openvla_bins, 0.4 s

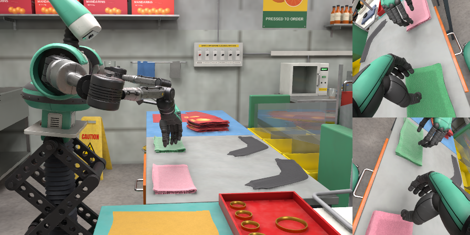R -36 99 1462, 0 100 7, 22 -7 97, 47, tips 15 16 124, 21 78 125, 4 78 125, -12 79 122, -27 80 109. L -41 55 1709, -3 97 25, -40 -24 89, 47, tips 15 -15 124, 21 -78 125, 4 -78 125, -12 -79 122, -27 -80 109. Base. Camera 1240, 0 -99 -17

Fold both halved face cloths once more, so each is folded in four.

132 132 95 127 75 123 125 128 128 128 128 128 128 128 128 128 128 128 128 128 128 128 136 132 98 130 180 139 126 128 128 128 128 128 128 128 128 128 128 128 128 128 128 128 128 128 128
